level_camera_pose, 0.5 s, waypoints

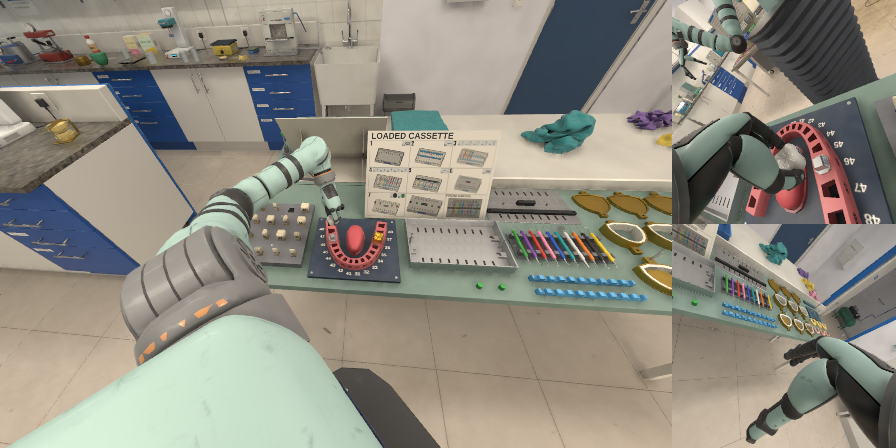R 463 388 -2, 0 100 0, 78 0 62, 81, tips 13 -10 103, 18 89 104, 3 90 105. L -39 534 510, 0 100 0, -50 0 87, 15, tips 13 -20 104, 13 -57 105, 5 -38 53. Base. Head 52 45. Camera 1429, -4 74 68, 100 5 0
R616597249500600500578500562081t500500500i500500500m500500500 L490633377500600500450500587015t500500500i500500500m500500500 B500500500 E500500

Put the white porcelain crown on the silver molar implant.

L489640375500600500480500598000t501487497i502513496
